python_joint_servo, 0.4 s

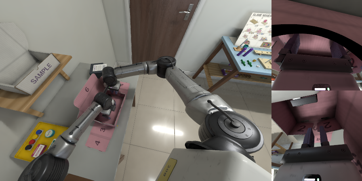R joints 71 40 -81 95 75 -87 -64, 548 -210 73, 1 0 -100, 88 47 1, 20. L joints 67 2 -89 80 68 -86 104, 483 -95 15, 0 0 -100, 44 -90 0, 94. Torso joints 306. Base. Camera 206 -52 641, 34 -39 -85, -75 -66 0
right.servo_j([1.232, 0.704, -1.413, 1.658, 1.304, -1.526, -1.125])
right.gripper.move(0.020)
left.servo_j([1.176, 0.037, -1.552, 1.394, 1.180, -1.507, 1.823])
left.gripper.move(0.094)
torso.move(0.306)
base.move(0.000, 0.000, 0.000)

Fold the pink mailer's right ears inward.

right.servo_j([1.222, 0.696, -1.421, 1.646, 1.296, -1.520, -1.127])
right.gripper.move(0.017)
left.servo_j([1.163, 0.040, -1.563, 1.393, 1.168, -1.494, 1.825])
torso.move(0.305)
